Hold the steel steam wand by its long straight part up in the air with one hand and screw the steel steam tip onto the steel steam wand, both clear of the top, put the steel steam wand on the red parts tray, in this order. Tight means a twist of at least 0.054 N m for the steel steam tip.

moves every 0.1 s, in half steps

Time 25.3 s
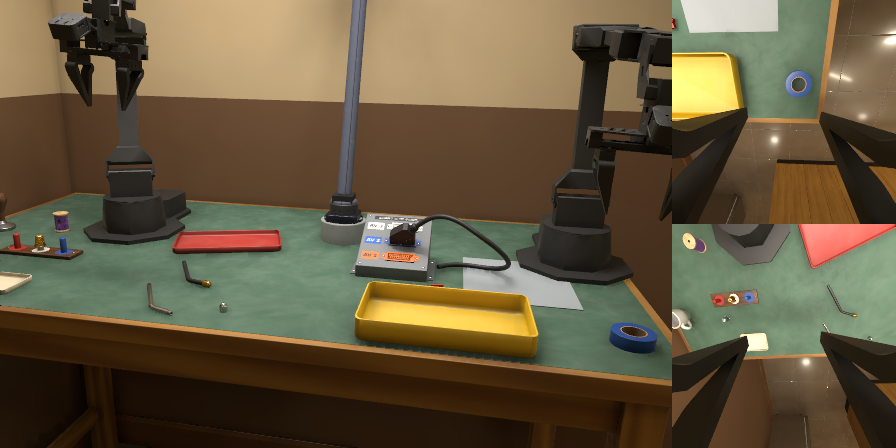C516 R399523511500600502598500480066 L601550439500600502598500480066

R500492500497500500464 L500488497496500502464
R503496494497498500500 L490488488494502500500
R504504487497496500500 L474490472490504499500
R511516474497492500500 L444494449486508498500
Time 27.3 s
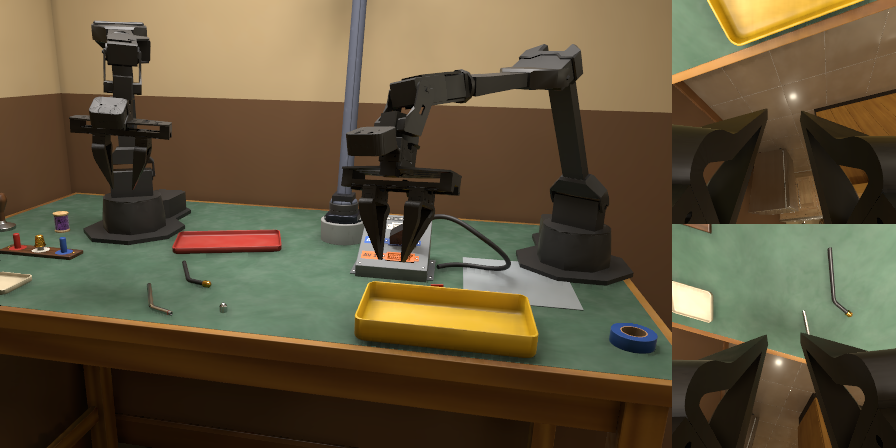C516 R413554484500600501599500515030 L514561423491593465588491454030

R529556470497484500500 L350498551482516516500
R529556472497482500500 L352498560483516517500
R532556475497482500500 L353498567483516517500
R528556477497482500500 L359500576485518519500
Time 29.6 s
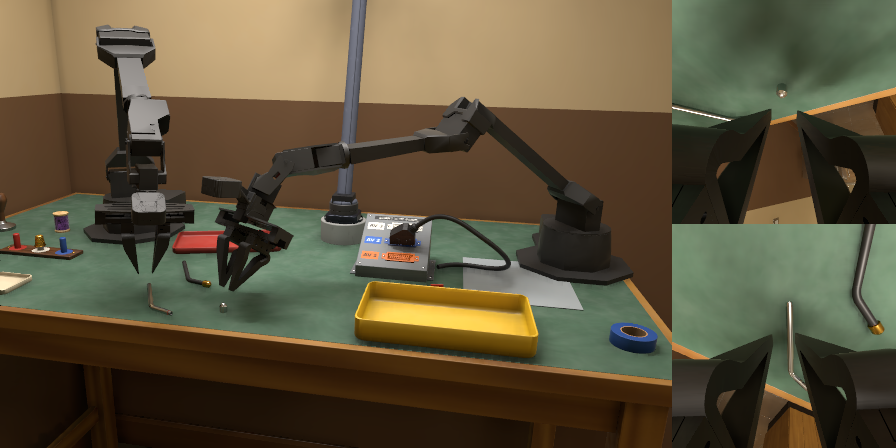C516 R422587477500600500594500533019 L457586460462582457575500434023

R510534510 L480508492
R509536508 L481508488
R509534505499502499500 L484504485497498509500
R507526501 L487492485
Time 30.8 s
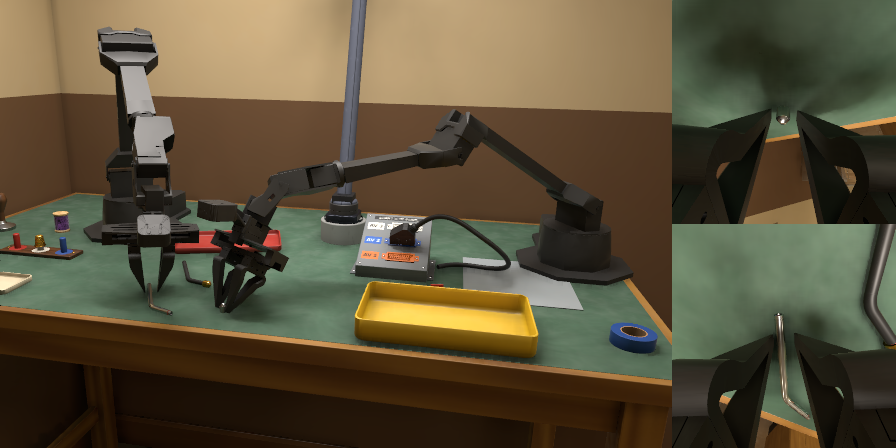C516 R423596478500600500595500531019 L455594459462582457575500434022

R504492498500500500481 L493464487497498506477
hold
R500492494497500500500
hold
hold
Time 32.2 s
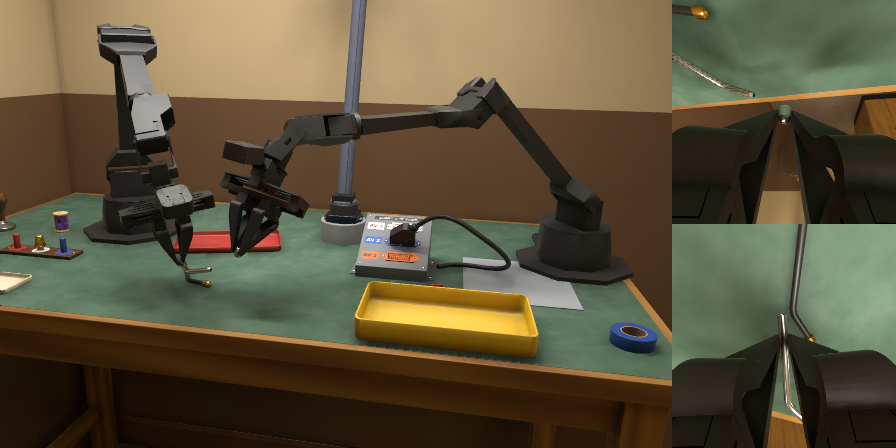C516 R437585485525597506586475545007 L462570462461581455587517454011

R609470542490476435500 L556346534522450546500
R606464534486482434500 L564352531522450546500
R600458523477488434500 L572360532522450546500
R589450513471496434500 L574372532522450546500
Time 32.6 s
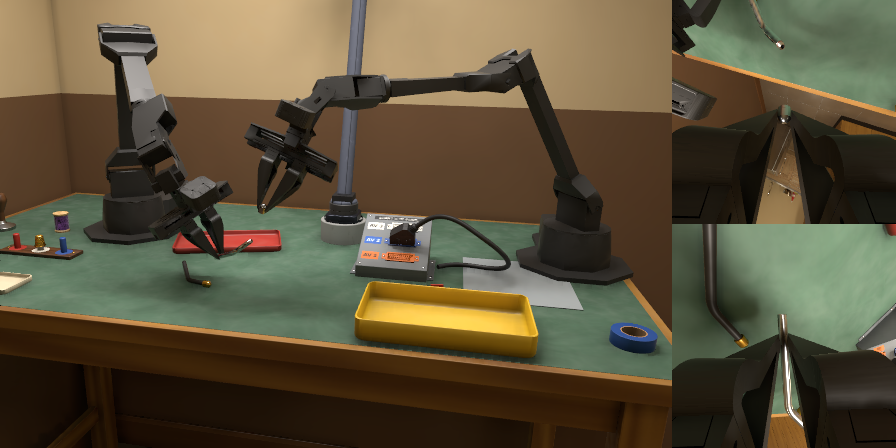C516 R452583491555583505567452557007 L472554466458578454590541486011

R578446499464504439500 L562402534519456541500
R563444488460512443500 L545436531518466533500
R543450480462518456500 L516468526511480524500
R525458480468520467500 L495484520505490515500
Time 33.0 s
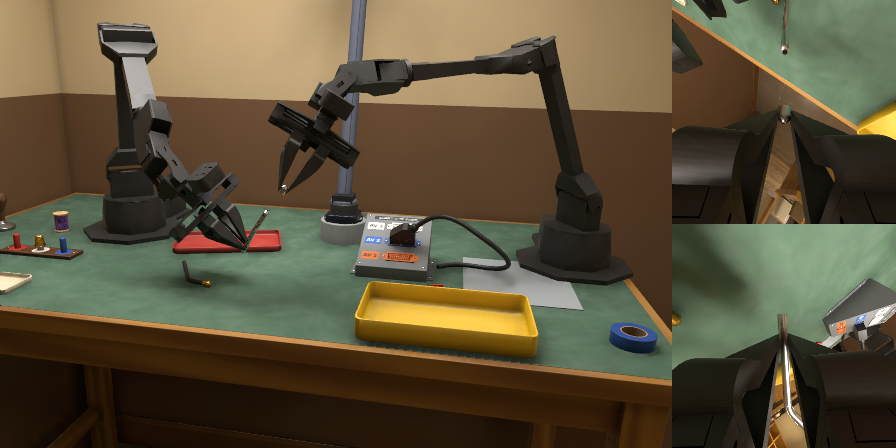C516 R461578490575565489555448565007 L479550470456577454584553508011

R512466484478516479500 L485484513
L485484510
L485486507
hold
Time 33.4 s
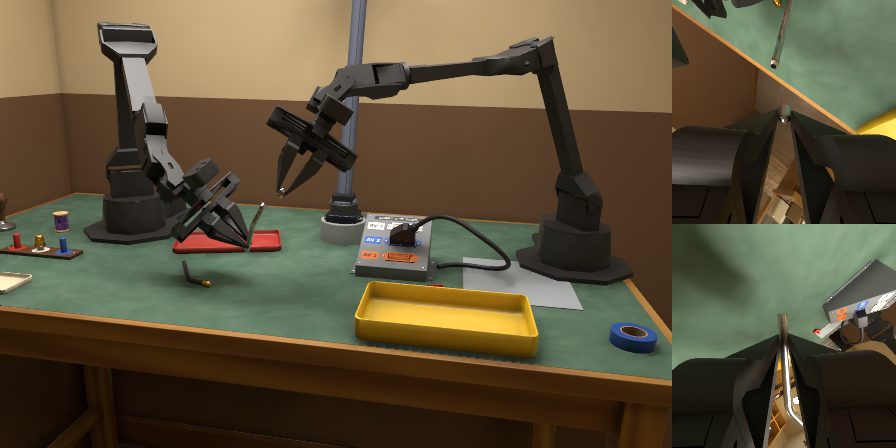C516 R461577489578560481556448565007 L478551471456577453584554509011

hold
hold
R506478500494500497500
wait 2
L478476512494500503500
L467480521493498499500
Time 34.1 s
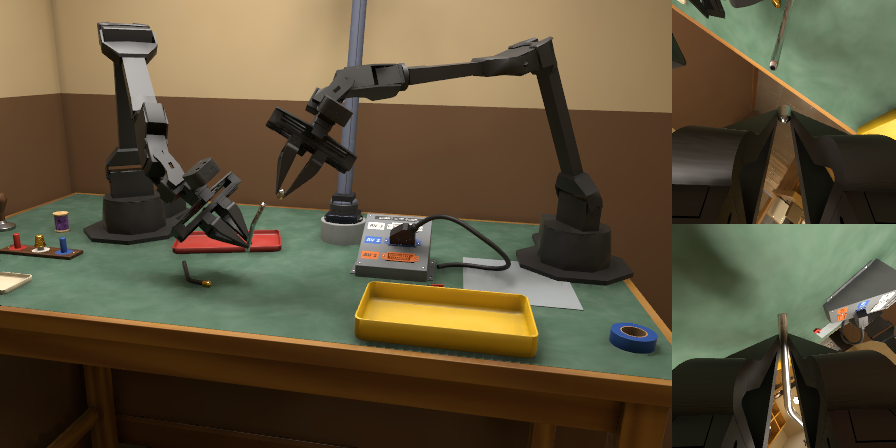C516 R462577489578560481556448565007 L478551471456577453584554509011

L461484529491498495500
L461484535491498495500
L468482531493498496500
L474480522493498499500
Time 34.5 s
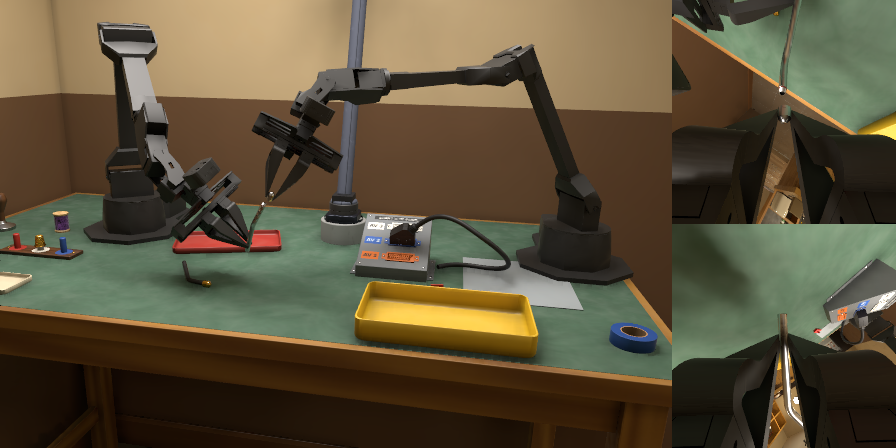C516 R462577489578560481556448565007 L473553475462578450587549509011

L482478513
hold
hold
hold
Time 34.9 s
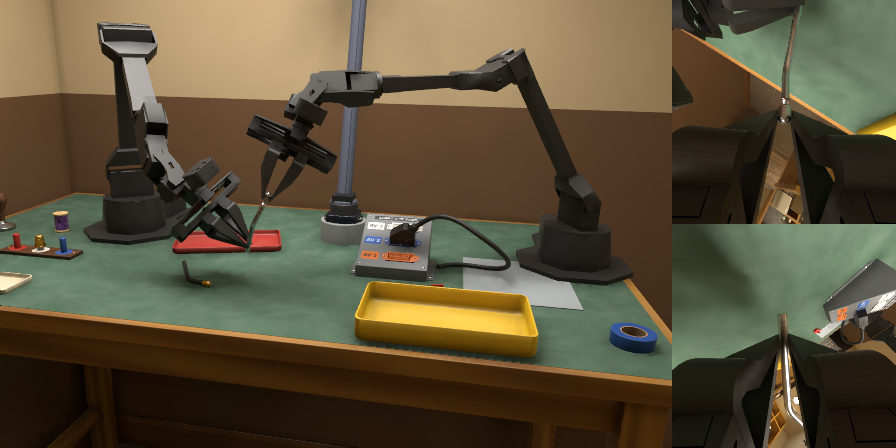C516 R462577489578560481556448565007 L472554477464578448588547509011

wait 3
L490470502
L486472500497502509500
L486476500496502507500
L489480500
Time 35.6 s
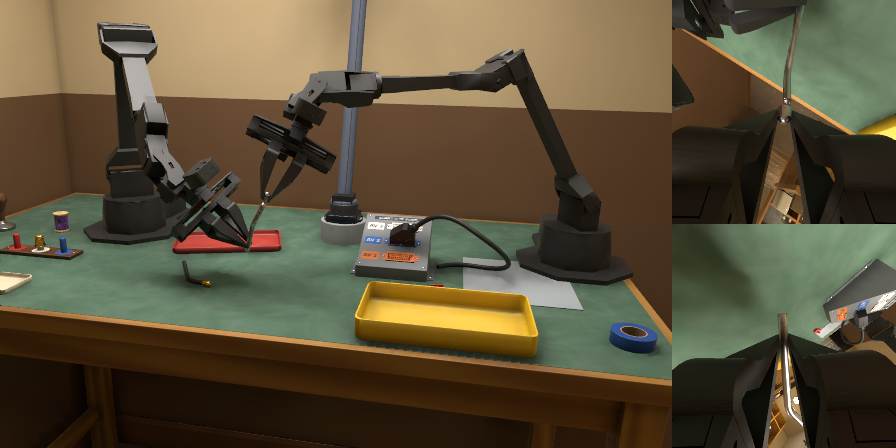C516 R462577489578560481556448565007 L471554477463577448588547509011

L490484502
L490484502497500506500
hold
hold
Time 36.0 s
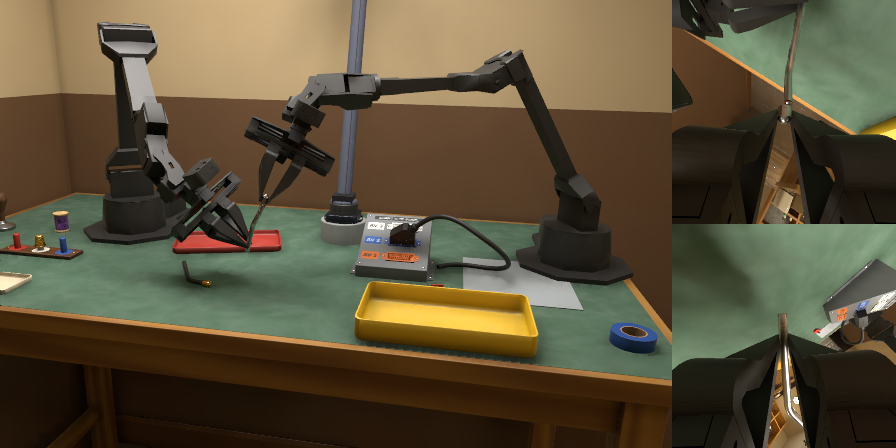C516 R462577489578560481556448565007 L471555476463577448588547508011

hold
L493480504
hold
hold
L496482504500500503500
L497484506
R506478497 L497486506
L496486507500502503500
L494488506
L494490506
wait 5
L497492506501500501500
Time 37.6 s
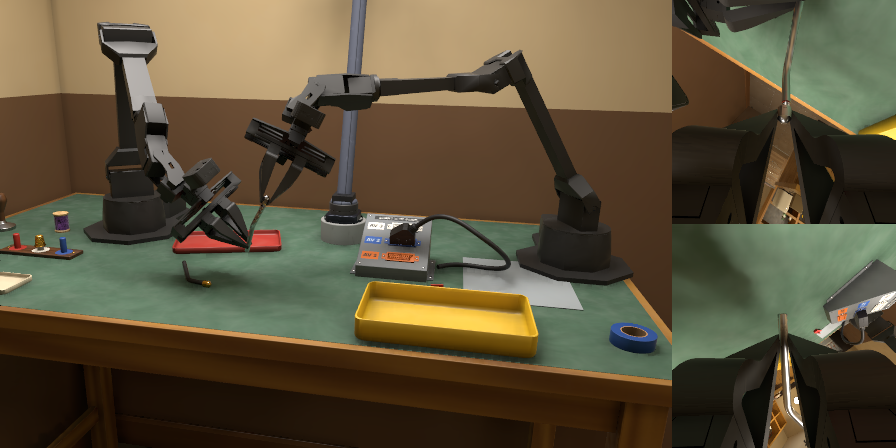C516 R461577489578560481556448565007 L471555476464577448588547509011

hold
L499494507
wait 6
L499466504499500507500
L503446503499500510500
L503440503499500513500
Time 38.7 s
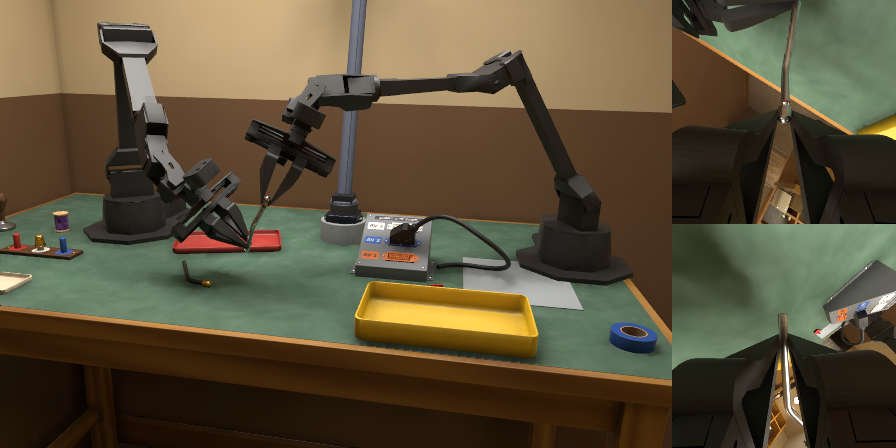C516 R461577489578560481556448565007 L471556476465578448588546509011

L504440504500500511500
hold
L503452503
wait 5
L500466500497500506500
L497478497496500504500
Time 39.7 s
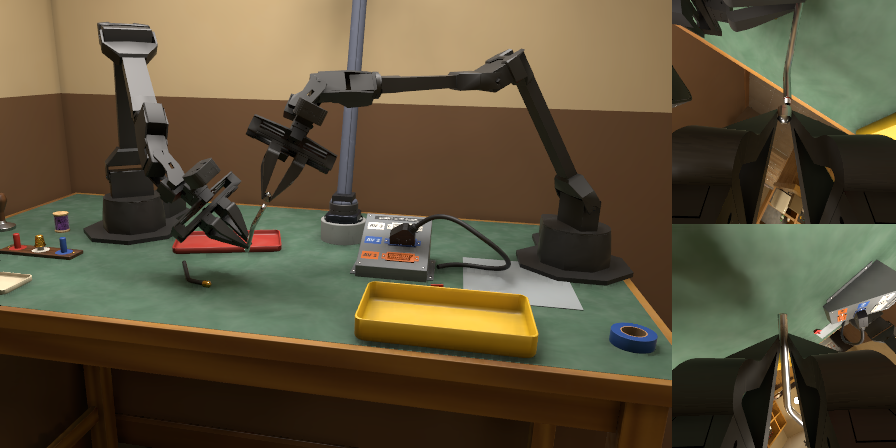C516 R461577489578560481556448565007 L472554476464578448588547510011

L497484497
L494488497497500503500
L494494500
L494496500
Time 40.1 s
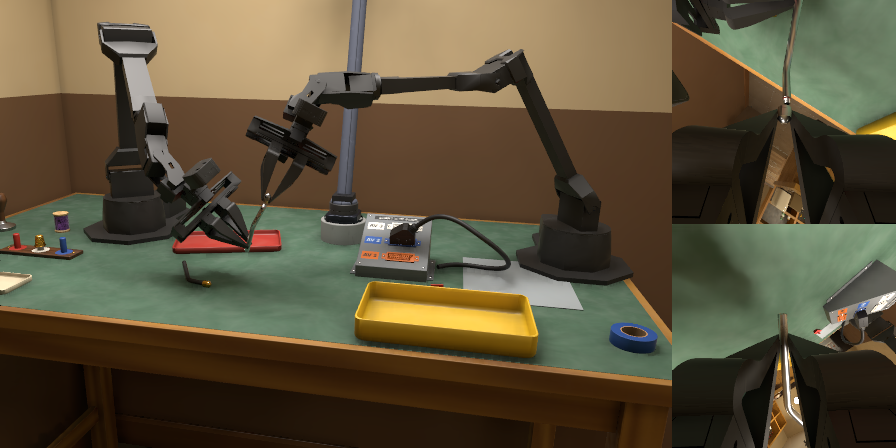C516 R461577489578560481556448565007 L472555476465578447588546509011

L494492500
L494490500500500503500
hold
hold
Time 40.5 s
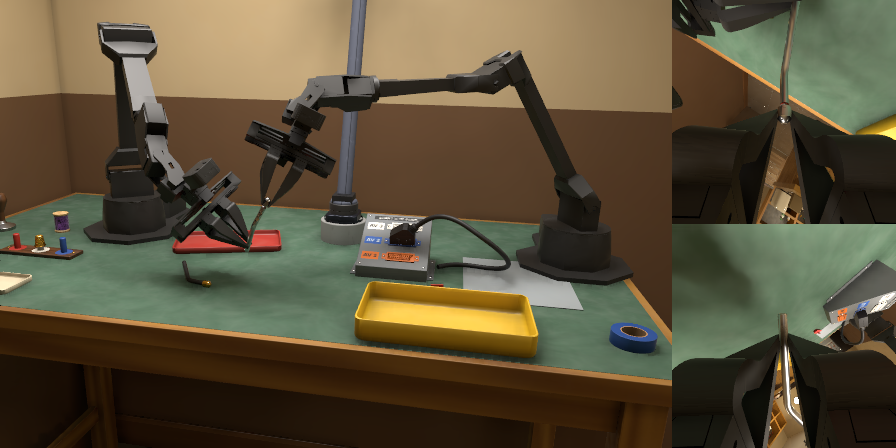C516 R461577489578560481556448565007 L471556476465578448588546510011

hold
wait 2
L494482497490514504500
L494482497483528506500
L494480500478540506500
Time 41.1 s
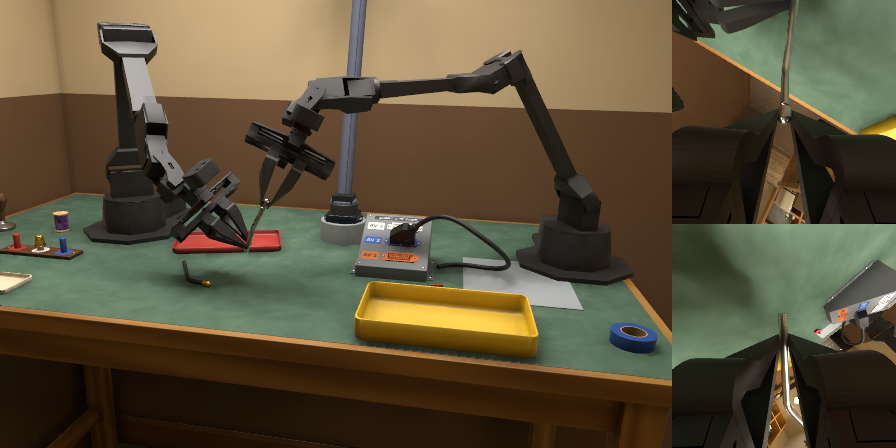C516 R461577489577560481556448564007 L471556476463576447589546503011

L496478502476544508500
L499476501476544508500
L500476503476542508517
L501476501482532508500
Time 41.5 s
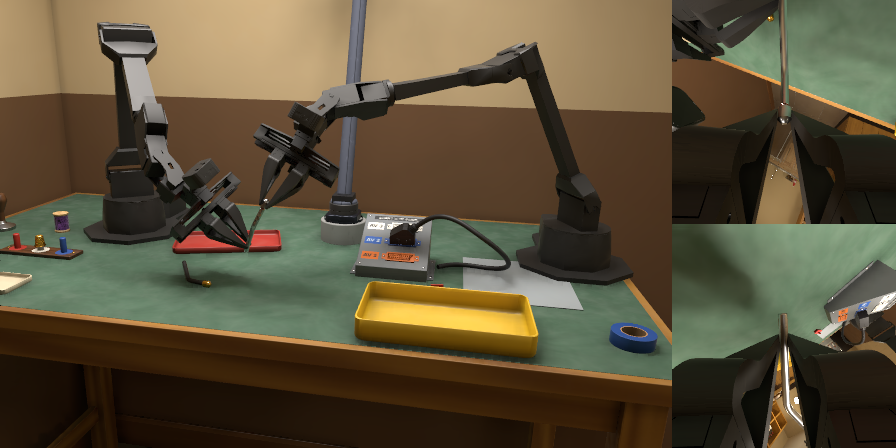C516 R461577489577560481556448564007 L470557476449569449586546477016

hold
hold
L503454491499500510500
L503456491525486518500
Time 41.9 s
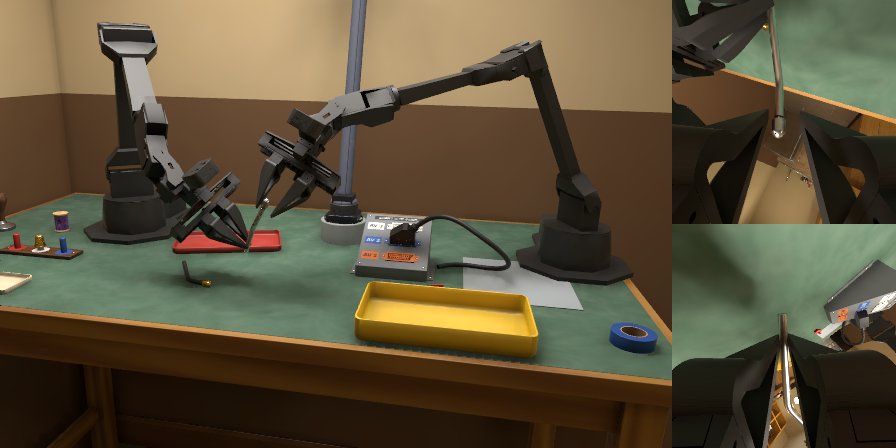C516 R461577489577560481556448564007 L470559477445568451584545469028

L504456493552472527500
L504452493576458533500
L501444490586448535500
L501440490589444532500
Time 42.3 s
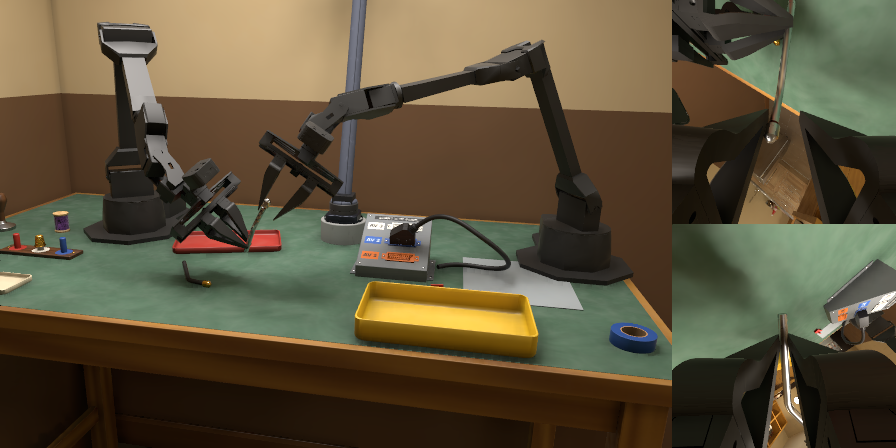C516 R461577489578560481556448564007 L471561479447577466582557501028

L500438486588440526500
L500444483588438520500
L496456493588438512500
L493466502586440505500
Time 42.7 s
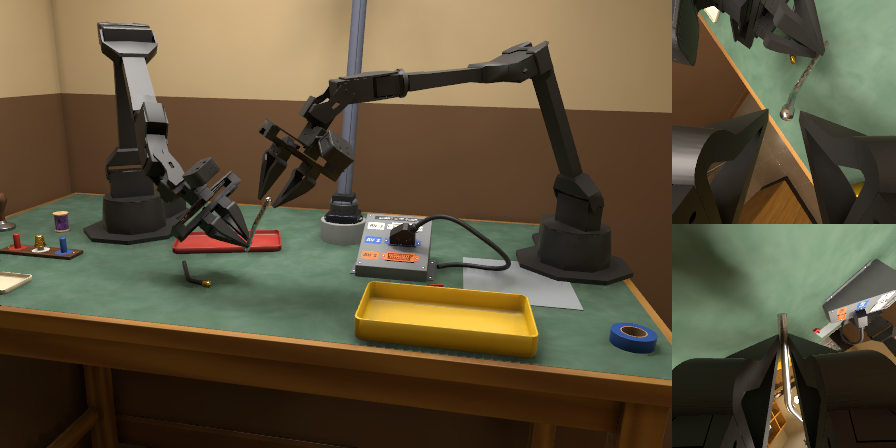C516 R462577489578560481556448565007 L472557477448584487567550554028

L493466504585440501500
L494466500574434501500
L494468497562426501500
L494470497552422500500
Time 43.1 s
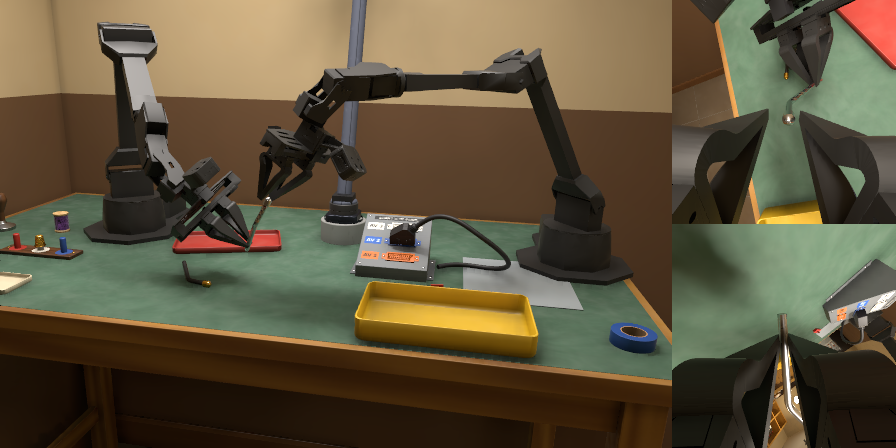C516 R462577489578560481556448565007 L472556478451587506540516590028

L494472500547420500500
L494474500545420502500
L494474497542424502500
L494474497530446503500
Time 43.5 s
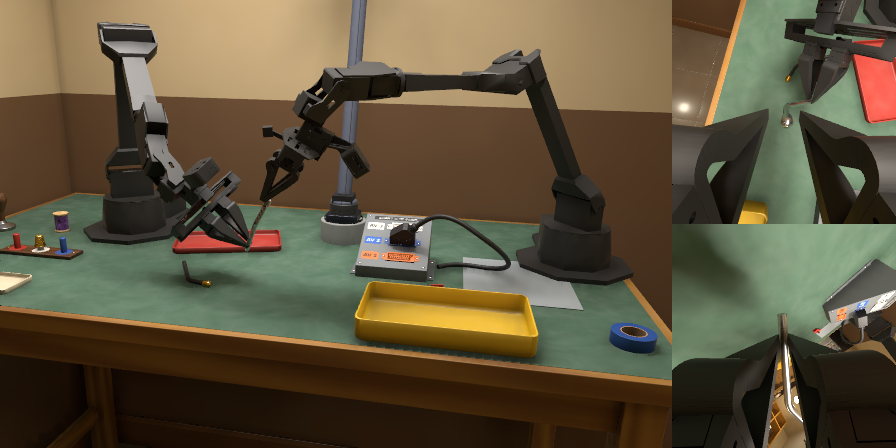C516 R462577489578560481556448565007 L472556478451587507495490599028

hold
hold
L499486504503496500500
L500496508503500494500
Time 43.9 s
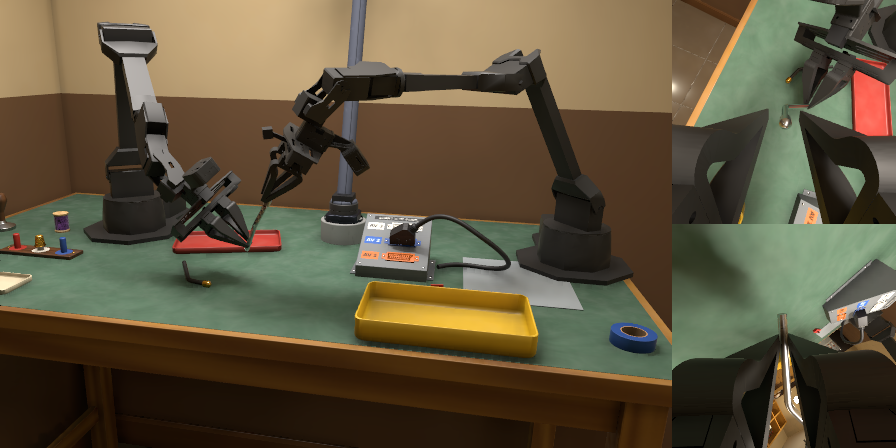C516 R462577489578560481556448565007 L472556478451587507483483597028

L499498510
L495490509501502499481
hold
L492474506
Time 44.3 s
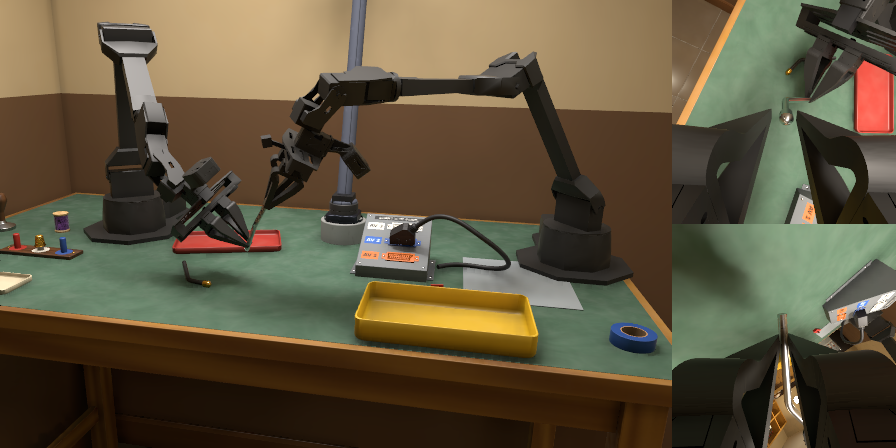C516 R462577489578560481556448565007 L473559479456589509482482597019

hold
hold
hold
L492474503493506507497
L492472503475544512500
